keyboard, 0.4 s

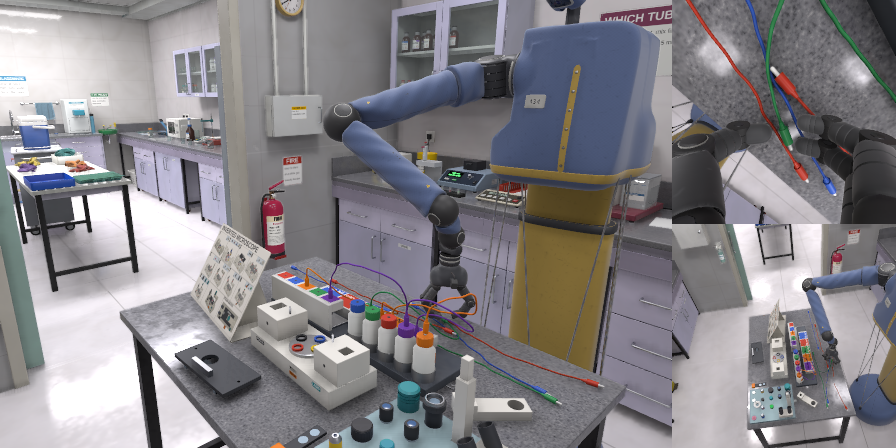R 336 666 1306, 0 100 0, -100 0 8, 28, tips 0 -26 158, 15 24 161, -15 25 160. Base. Camera 690, 0 27 96, 100 1 0

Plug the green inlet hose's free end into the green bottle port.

> f21 w1 x1
